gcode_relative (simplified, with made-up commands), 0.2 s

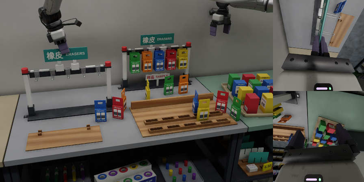R 430 -329 1155, 0 1 -100, 7 -100 -1, 94. L 462 553 1167, -6 -26 -96, -97 24 0, 3. Base. Camera -835 868 1583, 80 -42 -43, -46 -89 0

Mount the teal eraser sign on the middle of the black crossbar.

T2 G91 G1 X0.1 Y0.1 Z-13.0 A0.0 B0.0 C0.0 S0.3
